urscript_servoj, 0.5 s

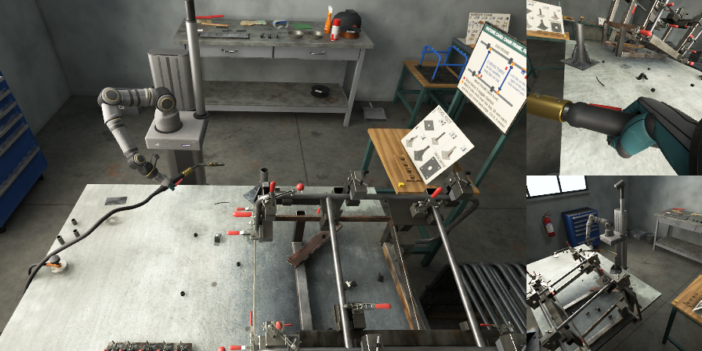R joints 59 69 50 114 -15 28 -47, 377 70 68, -45 29 -84, 68 72 -11, 0, tips 9 35 100, 15 42 101, 3 43 102. Torso joints 571. Base. Camera 1583 496 1198, -76 1 -66, -1 100 3
servoj([1.0332, 1.1984, 0.8653, 1.9918, -0.2630, 0.4965, -0.8236])
rq_move(255)
set_thumb([0.009, 0.035, 0.100])
set_index([0.015, 0.042, 0.101])
set_middle([0.003, 0.043, 0.102])
set_torso([0.571])
set_base([0.000, 0.000, 0.0000])

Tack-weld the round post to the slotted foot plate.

servoj([0.7393, 1.2546, 0.8970, 1.5216, -0.1861, 0.8506, -0.6920])
set_thumb([0.016, 0.052, 0.093])
set_index([0.017, 0.033, 0.097])
set_middle([0.003, 0.042, 0.101])
set_base([0.000, 0.000, -0.0001])
